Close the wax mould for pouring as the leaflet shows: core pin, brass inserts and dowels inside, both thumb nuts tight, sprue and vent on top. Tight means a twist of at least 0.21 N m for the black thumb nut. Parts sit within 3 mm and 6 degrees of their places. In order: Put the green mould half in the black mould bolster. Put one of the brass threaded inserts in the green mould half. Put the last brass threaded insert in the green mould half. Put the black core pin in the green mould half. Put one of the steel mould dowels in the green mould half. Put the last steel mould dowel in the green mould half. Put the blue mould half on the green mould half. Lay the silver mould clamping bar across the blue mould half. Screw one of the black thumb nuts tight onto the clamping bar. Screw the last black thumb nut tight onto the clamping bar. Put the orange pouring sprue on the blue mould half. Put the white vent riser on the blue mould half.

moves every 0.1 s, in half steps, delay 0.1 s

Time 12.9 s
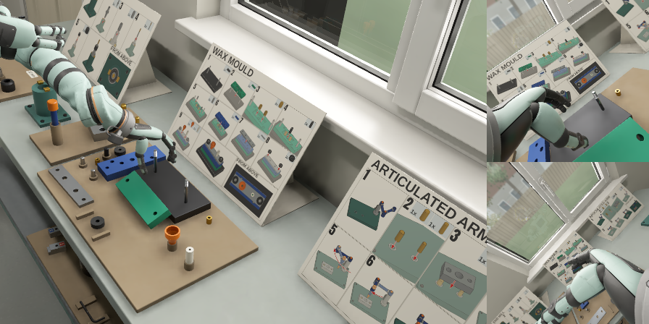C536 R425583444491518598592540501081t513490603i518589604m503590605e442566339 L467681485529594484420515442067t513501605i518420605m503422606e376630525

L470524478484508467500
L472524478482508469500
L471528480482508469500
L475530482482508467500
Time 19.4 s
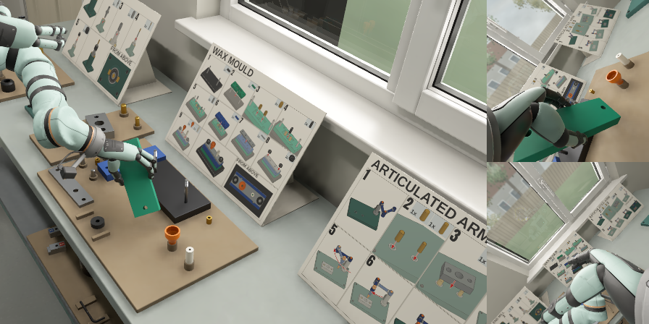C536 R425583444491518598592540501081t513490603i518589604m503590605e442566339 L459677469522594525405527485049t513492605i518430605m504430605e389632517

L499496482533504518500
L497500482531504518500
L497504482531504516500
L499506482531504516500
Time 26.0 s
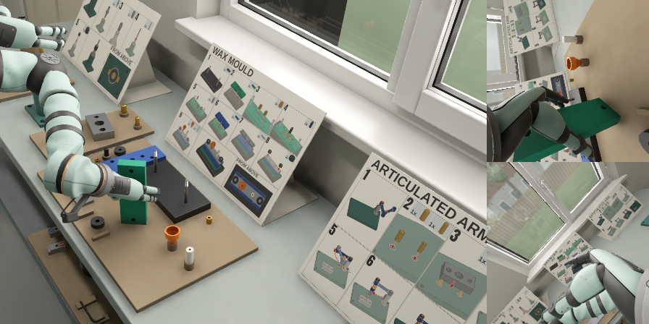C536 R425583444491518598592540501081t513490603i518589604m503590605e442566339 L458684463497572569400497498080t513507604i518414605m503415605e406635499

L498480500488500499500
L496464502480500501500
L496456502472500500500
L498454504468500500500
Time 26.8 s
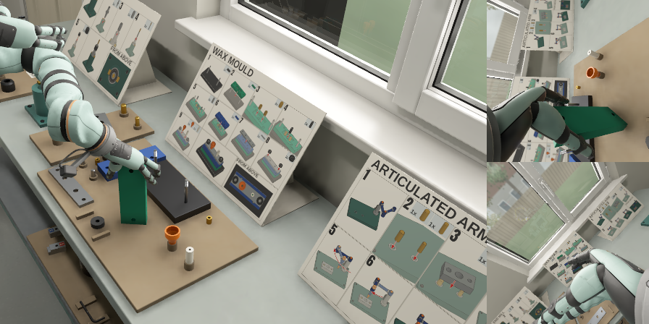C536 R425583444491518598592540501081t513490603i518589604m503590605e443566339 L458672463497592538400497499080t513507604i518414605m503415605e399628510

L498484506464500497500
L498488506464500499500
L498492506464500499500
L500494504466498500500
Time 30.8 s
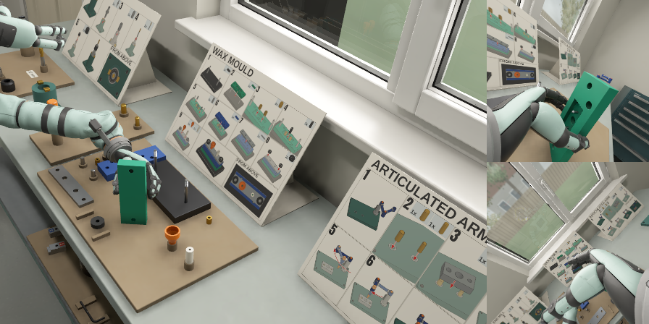C536 R425583444491518598592540501081t513490603i518589604m503590605e443566339 L458684466502531405400500498060t513497605i518423606m503425605e361665511

Lt500496500i500504500m500505500
Lt500501500i500504500m500505500
Lm501500500
Li500504500
Li500504500m500499500
L498492498
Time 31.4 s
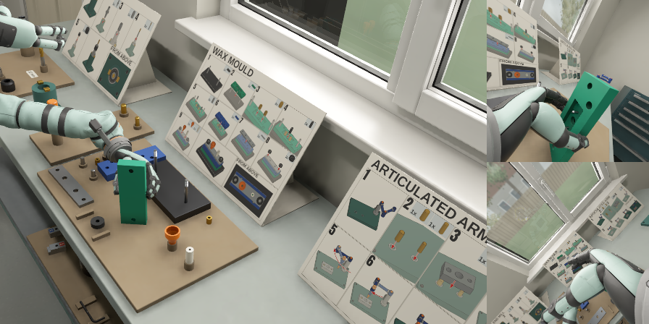C536 R425583444491518598592540501081t513490603i518589604m503590605e443566339 L458684466502531405400500498055t513496605i518429606m504428606e361665511

L498490498t500487499i500507499m500505499
L498484498506498502500t501472496i500515498m500510498
L500478500514496505500t503461491i499522496m500513497
L500478500522492508500
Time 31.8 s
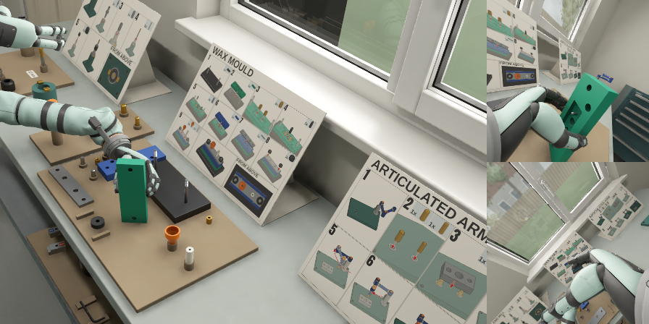C536 R425583444491518598592540501081t513490603i518589604m503590605e443566339 L458682466502536407400498497050t512493604i518431605m504430605e361662514

L500480500529490510500t504462490i499525494m500515497
L500480500531490510500
L500482502531490512500
L502482500533490512500
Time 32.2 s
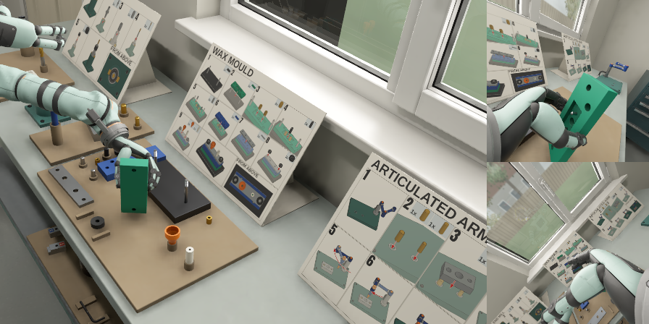C536 R425583444491518598592540501081t513490603i518589604m503590605e443566339 L459679467505556417401491488050t512493604i517431605m503430605e363647523

L502482500533490510500
L502484500533490510500
L502482502533488512500e530456504
L506482506531488512500e532462500
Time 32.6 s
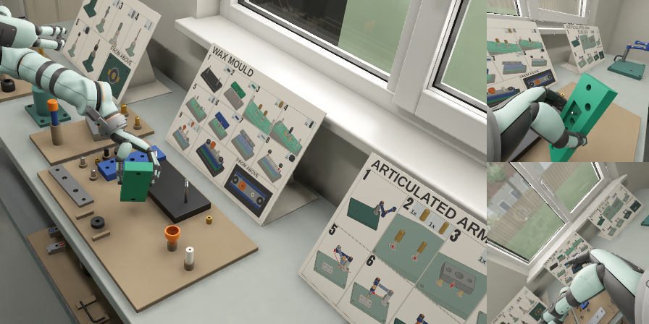C536 R425583444491518598592540501081t513490603i518589604m503590605e443566339 L460678468506573432403488478050t512493604i517431605m503430605e367638526

L511482513531488510500
L515482517533488510500
L517482519533490512500
L517482519533490512500
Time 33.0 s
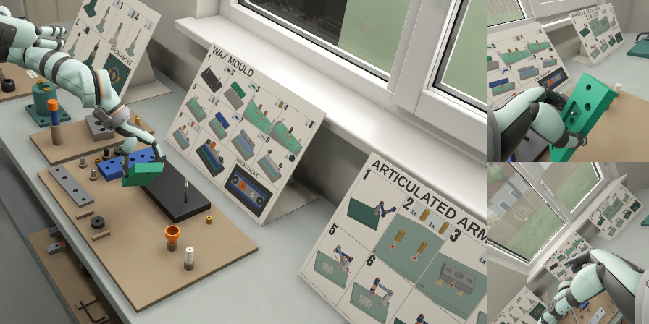C536 R425583444491518598592540501081t513490603i518589604m503590605e442566339 L462675472504588453407486466050t512493605i517431605m503430605e374630525

L517482519533488512500
L517484519533490512500
L517488519533490512500
L517492519533490510500
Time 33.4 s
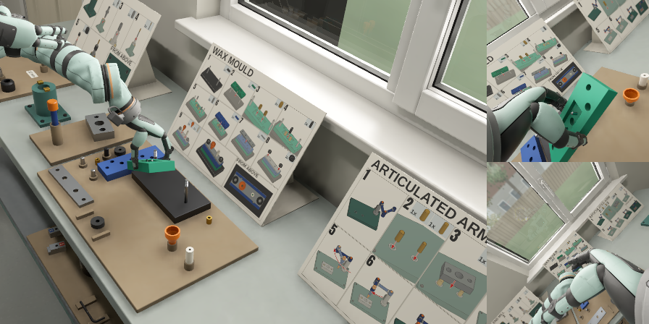C536 R425583444491518598592540501081t513490603i518589604m503590605e442566339 L467673479498598479412488454050t513493605i517431605m503430605e386624521

L517496519533490510500
L517498519533488512500
L517498519533488512500
L517500519533490512500
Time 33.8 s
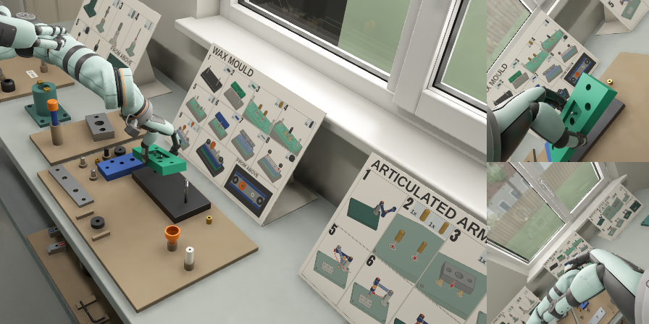C536 R425583444491518598592540501081t513490603i518589604m503590605e442566339 L471673485490599503417494444049t513493605i517431605m503430605e395621515

L517502519531490512500
L515508519527490510500
L513512515522494508500
L507510509514496505500
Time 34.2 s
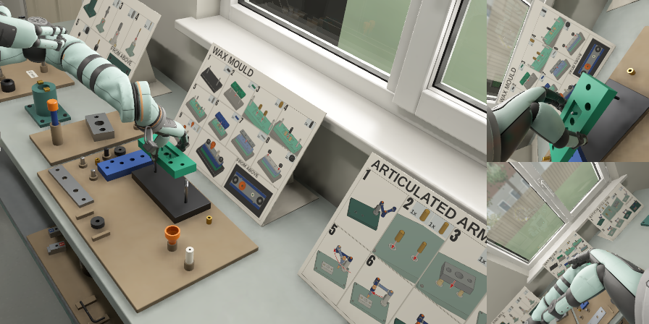C536 R425583444491518598592540501081t513490603i518589604m503590605e442566339 L474675490482596522422499438049t513493605i517431605m503430605e402621508

L502506504
L498502500
L498500498
hold
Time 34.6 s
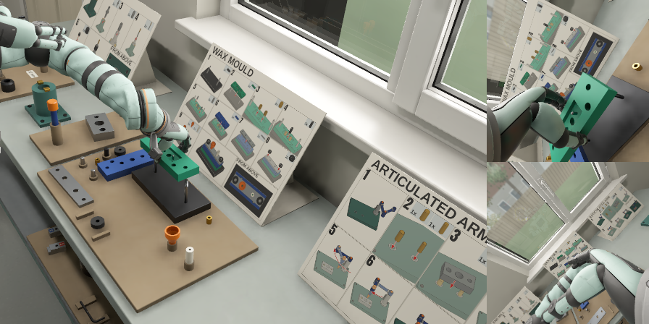C536 R425583444491518598592540501081t513490603i518589604m503590605e442566339 L475676491481595524422500437049t513493605i517431605m503430605e403622507

hold
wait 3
L500500500502502502500
L504506502502502504500
L504508500
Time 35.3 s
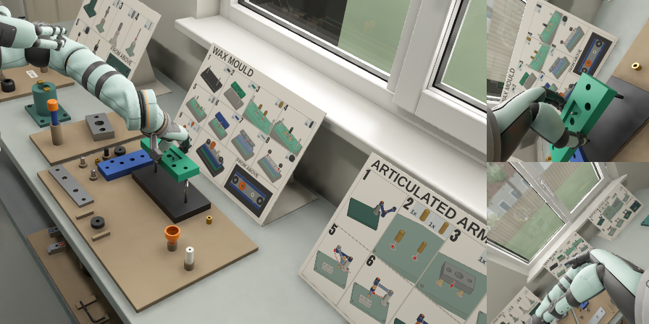C536 R425583444491518598592540501081t513490603i518589604m503590605e442566339 L475677491480595525422500438049t513493605i517431605m503430605e404622506

L500504498
L498502498
L496502498
L496502498
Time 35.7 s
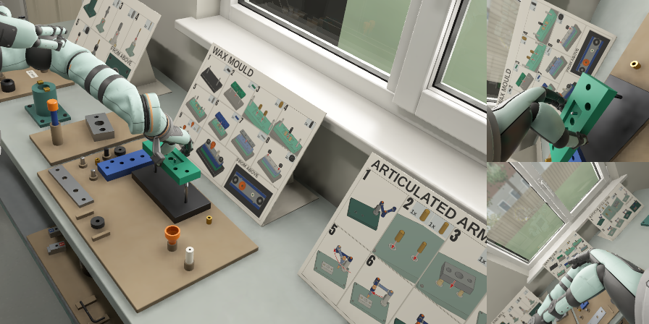C536 R425583444491518598592540501081t513490603i518589604m503590605e442566339 L476679491479595525422499438049t513493605i517431605m503430605e404623506

L498502498t501462490
L498502498
L498502500
L498500500
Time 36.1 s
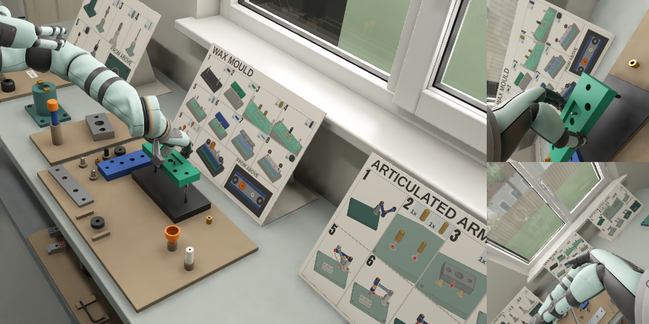C536 R425583444491518598592540501081t513490603i518589604m503590605e442566339 L476680491479595525422499438050t512493605i517431605m503430605e404624506

hold
hold
L498500498
L498506498
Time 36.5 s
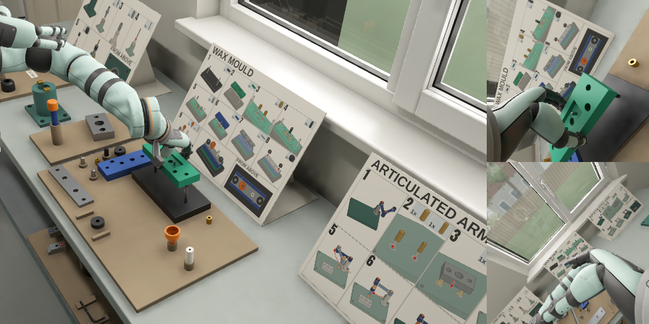C536 R425583444491518598592540501081t513490603i518589604m503590605e442566339 L476681491479595525422499438050t512493605i517431605m503430605e404624506

L498510498
L498514498
L498512498
L498508498
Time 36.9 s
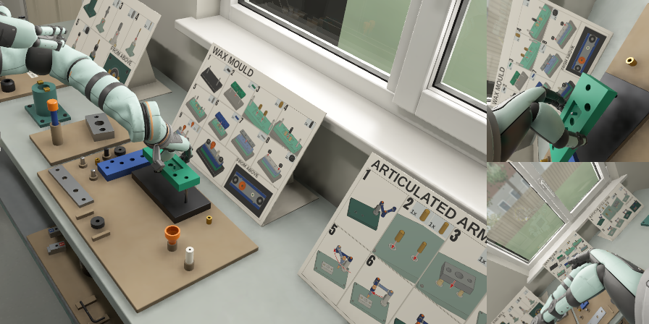C536 R425583444491518598592540501081t513490603i518589604m503590605e442566339 L476684491479595524422499438050t512493605i517431605m503430605e404626505

hold
hold
hold
L498496500
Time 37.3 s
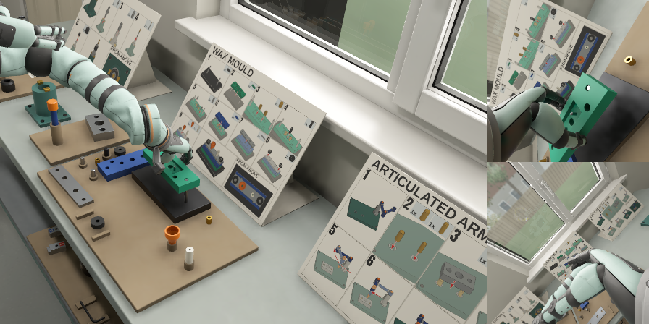C536 R425583444491518598592540501081t513490603i518589604m503590605e443566339 L476684491479595525422499438049t512493604i516431605m503430605e404627505

L498492500
L498492500
L498494500
L498498500
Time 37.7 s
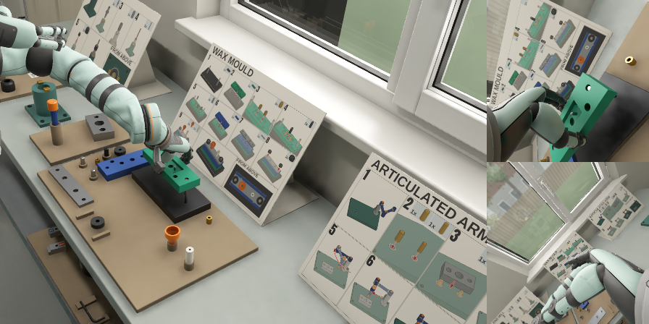C536 R425583444491518598592540501081t513490603i518589604m503590605e442566339 L476684491479595524422499438050t512493605i517431605m503430605e404626505

L498500500
L498502498
L498502498
hold
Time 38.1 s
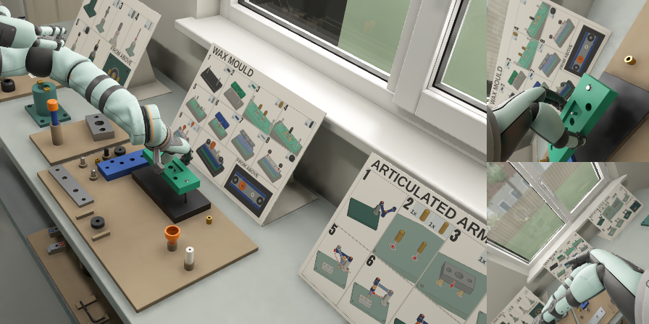C536 R425583444491518598592540501081t513490603i518589604m503590605e442566339 L476685491479595525422499438050t512493605i517431605m503430605e404627505

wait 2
L498496500
L496496502
L496496498
L496498496
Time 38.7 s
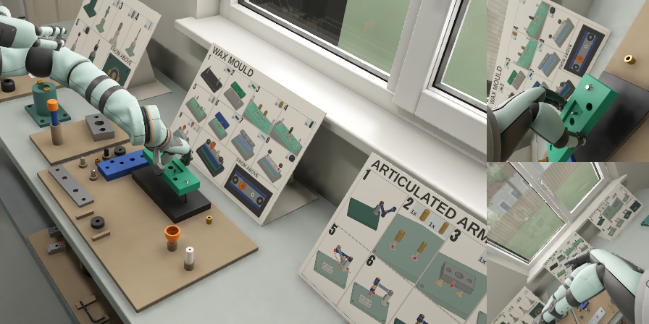C536 R425583444491518598592540501081t513490603i518589604m503590605e442566339 L476685491479595525422499438049t513493605i517431605m503430605e404627505

L498498496
L502496496
L502494498
L502494500
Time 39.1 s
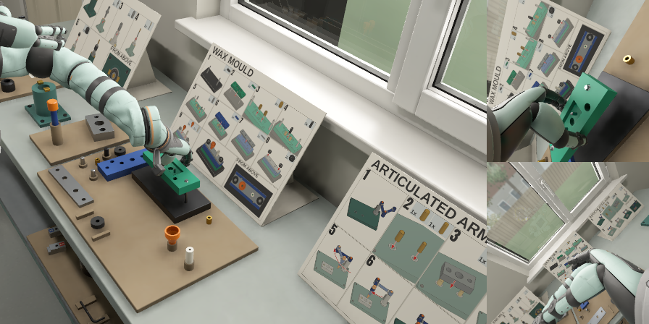C536 R425583444491518598592540501081t513490603i518589604m503590605e442566339 L476686491479595525422499438050t512493605i517431605m503430605e404627504

L500496502
L498496502
hold
L498494498
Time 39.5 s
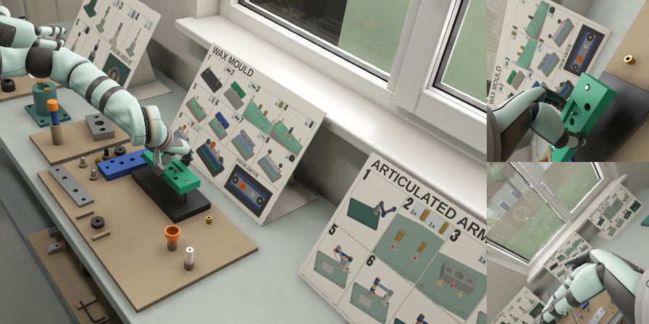C536 R425583444491518598592540501081t513490603i518589604m503590605e442566339 L476686491479595524422499438049t513493605i517431605m503431605e404627505

hold
hold
hold
L498502498
L498512500
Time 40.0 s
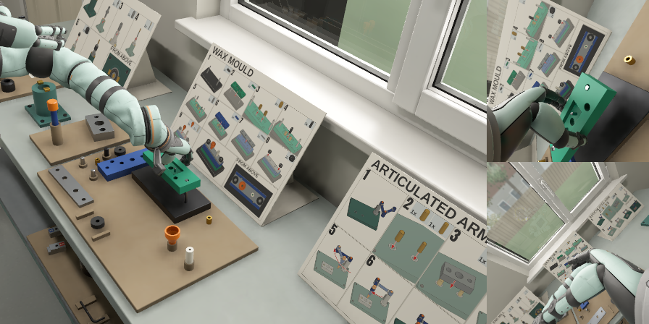C536 R425583444491518598592540501081t513490603i518589604m503590605e442566339 L476686491479595524422499438049t513493605i517431605m503431605e404627505

L498524500
L498532498
L498532498
L498524500
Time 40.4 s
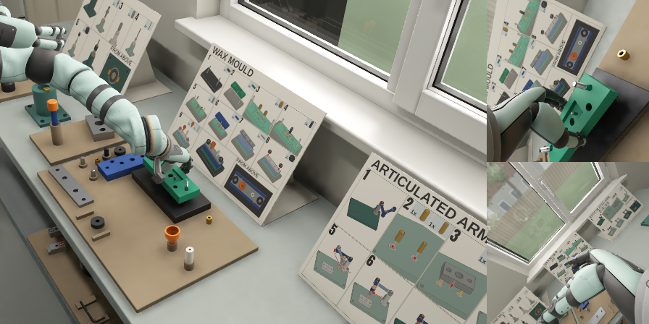C536 R425583444491518598592540501081t513490603i518589604m503590605e442566339 L476692491479595525422499438049t512493605i517431605m503431605e404630503

L498516498
L498508498
L498502500
L498498500
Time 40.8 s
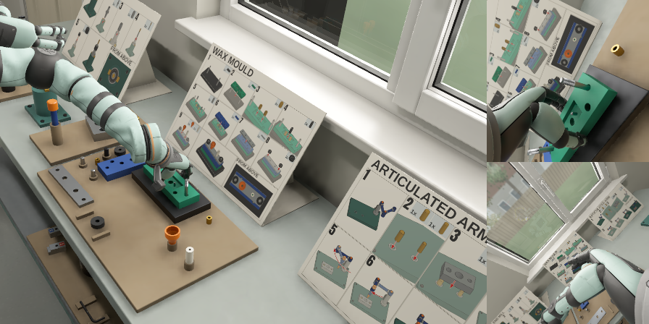C536 R425583444491518598592540501081t513490603i518589604m503590605e442566339 L476696491479595525422499438049t512493605i517431605m503431605e404633502

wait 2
Lt500480498i501512499m500507499
L498494500t501500500i500501500m500501500
Lt500501500i500499500m500499500
L498494498t500501500i499498500m500498500
Lt499501500i500498500m500497500
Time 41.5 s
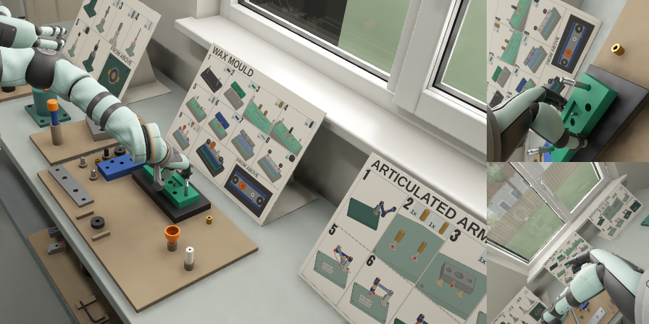C536 R425583444491518598592540501081t513490603i518589604m503590605e442566339 L476696491479595525422499438054t513496605i517430605m503430605e404633503

L498494498t500501500i500497500m500497500
L498488498t500507499i500492500m500492500
L498480500t500509499i501488500m500488500
L498468500t500507500i501491500m501491500
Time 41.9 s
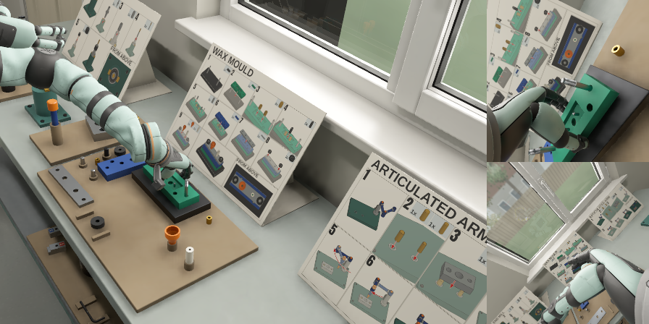C536 R425583444491518598592540501081t513490603i518589604m503590605e442566339 L476694491479595525422499438063t513500604i517424605m503424605e404632503

L498460498t500503500i501496500m501496500e504476504
L498464498t500500501
L498474500t500499500
L498486498
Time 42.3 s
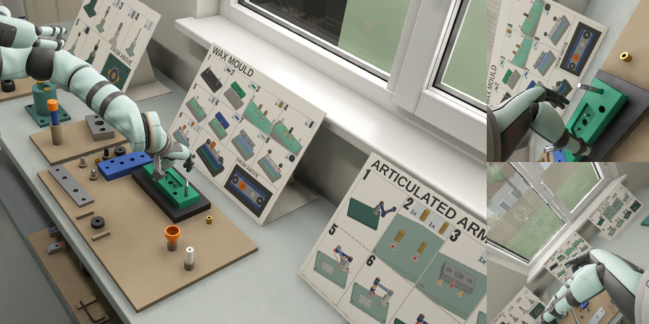C536 R425583444491518598592540501081t513490603i518589604m503590605e442566339 L476688491480595525422499438075t513505604i518417605m504417605e404628504

Lt500499500
L498496498
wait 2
Li499499500m500506499
Lt500503500i498497500m500524493
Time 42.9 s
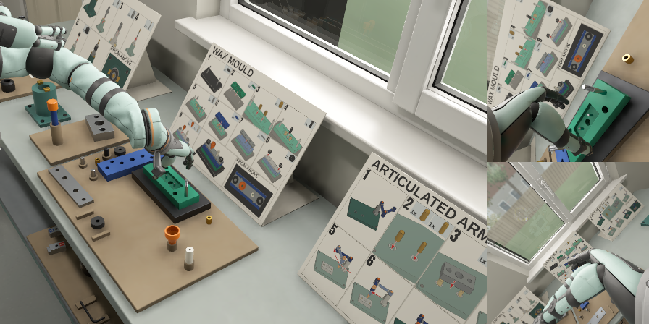C536 R425583444491518598592540501081t513490603i518589604m503590605e442566339 L476687491479595525422499438074t513504604i518418605m504417605e404627504

Lt500505499i496495499m501541476
Lt500506499i496495499m501538462
hold
hold
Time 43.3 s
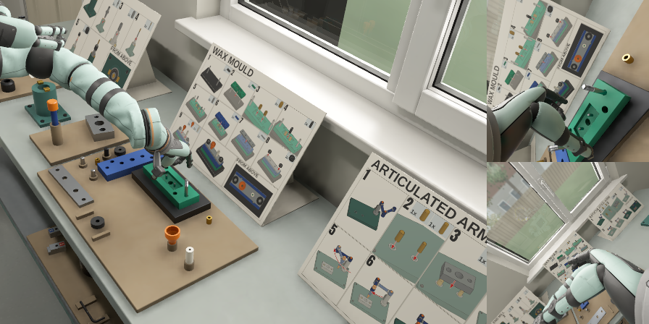C536 R425583444491518598592540501081t513490603i518589604m503590605e442566339 L476687491479595525422499438061t512508604i514413605m504457584e404627504

Lm500502494
Lm500500495
Lt500498501i499503501
L500492498t500492501i499508501
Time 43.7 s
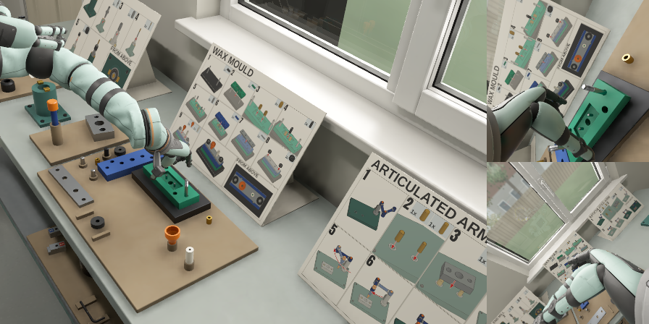C536 R425583444491518598592540501081t513490603i518589604m503590605e442566339 L476687491479595525422499438059t512510603i513413604m505464565e404627504

L502484494496500498500t500489501i500512501
L511476485491500491500t500488501i500511500
L524474474483498485500i500509499
L537484461477498480500t500494499i500510499
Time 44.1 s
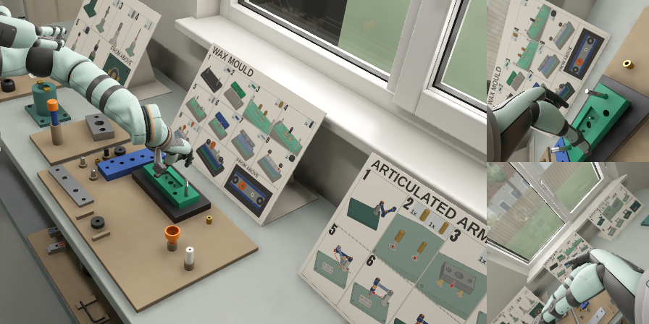C536 R425583444491518598592540501081t513490603i518589604m503590605e442566339 L478684489484597520422499438041t512498606i513426606m505463562e404626504

L543496453474500478500t500497498i500504500
L546506451472500476500t500494499i500506500
L548516451472500476500t500491500
L545526455472500476500t501493500i501510499m500500499
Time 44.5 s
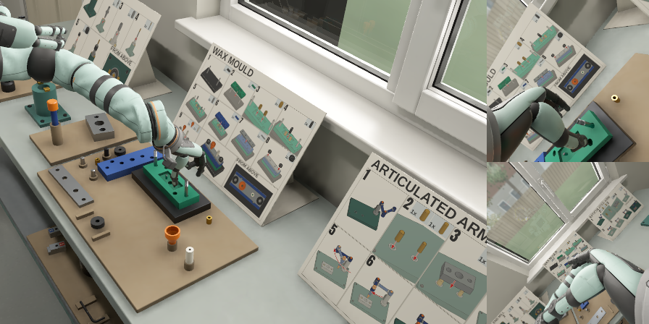C536 R425583444491518598592540501081t513490603i518589604m503590605e442566339 L488684480497600502422499437033t513493605i513432605m505463562e406629502

L539534459472500476500t500499500i500502500m500501500
L531540466474498476500t500497500
L522546474476498478500t501488498i501509498m500500499
L511534485483500483500t500498500i500498500m500499500
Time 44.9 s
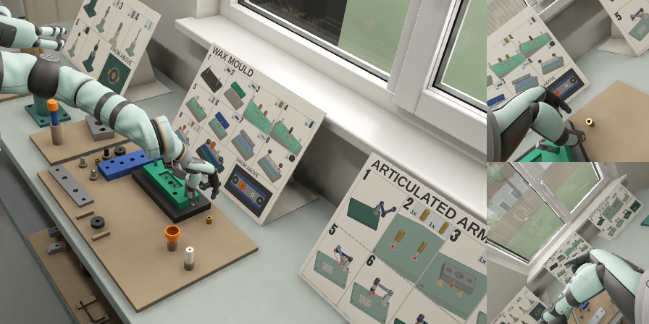C536 R425583444491518598592540501081t513490603i518589604m503590605e442566339 L498693470516597480423499437024t513487605i513437605m505464562e406639497

L502518494491500489500
L500508498m500500501
L498502498498500498500
hold
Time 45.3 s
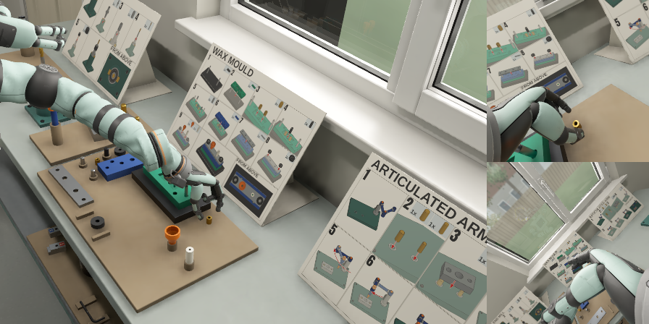C536 R425583444491518598592540501081t513490603i518589604m503590605e442566339 L500697468522594474423500437023t513485605i513436605m505463562e405642496

hold
hold
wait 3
L498504500t500496500i500502500
L498512500t500494500i500504500e505500492
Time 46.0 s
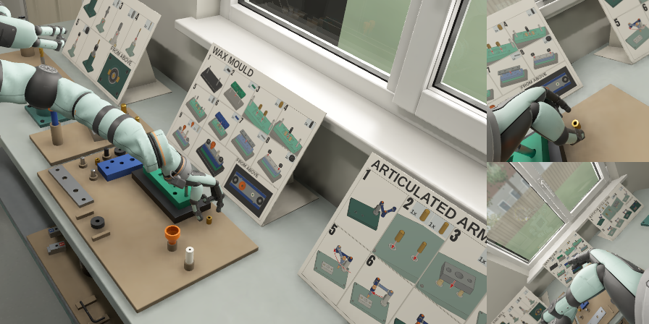C536 R425583444491518598592540501081t513490603i518589604m503590605e442566339 L500697468522594474423500437023t513486605i513436605m505463562e405642496

L498514500t500494500
L498510500t500495500i500504500
Lt500495500i500504500
L498498498t500496500i500504500
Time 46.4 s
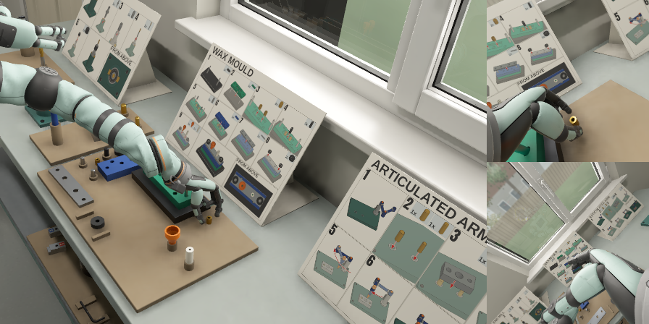C536 R425583444491518598592540501081t513490603i518589604m503590605e442566339 L500701468522594474423500437015t513479605i513440605m505463562e405642496

Lt500496500i500504500
Lt500496500i500504500
Lt500495500i500504500
Lt500495500i500504500
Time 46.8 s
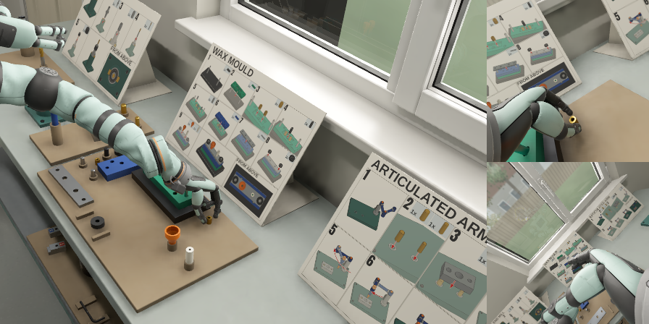C536 R425583444491518598592540501081t513490603i518589604m503590605e442566339 L500701468522594474423500437008t513475605i513444605m505463562e405642495

Lt500495500i500504500
Lt500495500i500504500
L498490500t500495500i500504500
L496478500t500498499i500502499
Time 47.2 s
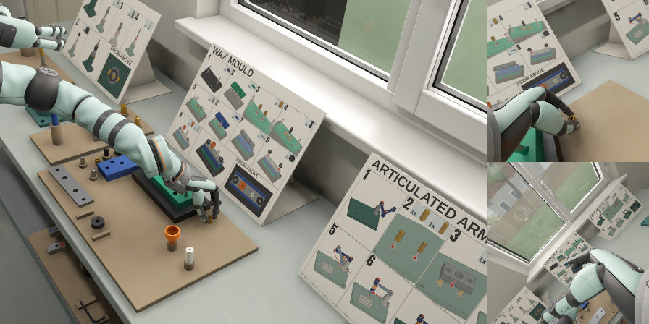C536 R425583444491518598592540501081t513490603i518589604m503590605e442566339 L500701468522594474423500437002t513470605i513448606m505463562e405642495

L494450504t500496498i500504498m500500498
L489422509t500495498i501505499m500500497
L479406517
L470406524t500499501i500500501m500500502e483450545
